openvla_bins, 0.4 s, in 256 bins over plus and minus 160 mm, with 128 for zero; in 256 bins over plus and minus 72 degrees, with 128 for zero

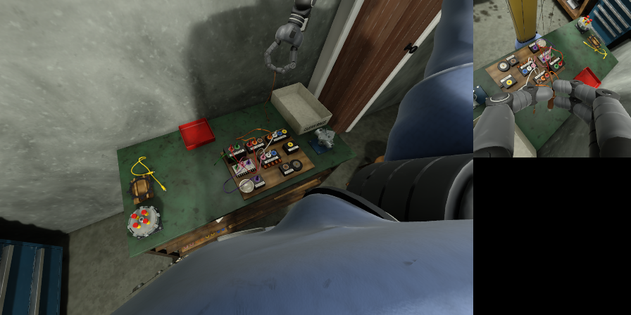R 169 -379 801, -34 82 47, -93 -38 -1, 0, tips 0 -10 159, 15 10 159, -15 13 160. Base. Head -24 58. Camera 1743, 0 -52 -85

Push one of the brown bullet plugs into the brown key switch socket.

112 202 157 102 128 140 0 128 128 128 128 128 128 128 128 128 128 128 128 128 128
